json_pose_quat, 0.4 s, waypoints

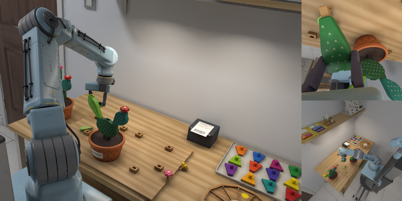R 492 209 934, -18 -10 -98, 52 -85 -1, 49. Camera -291 -461 1439, 79 44 -42, 52 -85 10
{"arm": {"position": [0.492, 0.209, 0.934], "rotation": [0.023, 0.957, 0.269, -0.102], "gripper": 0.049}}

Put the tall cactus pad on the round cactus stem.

{"arm": {"position": [0.458, 0.151, 1.006], "rotation": [0.043, 0.937, 0.144, -0.316], "gripper": 0.039}}
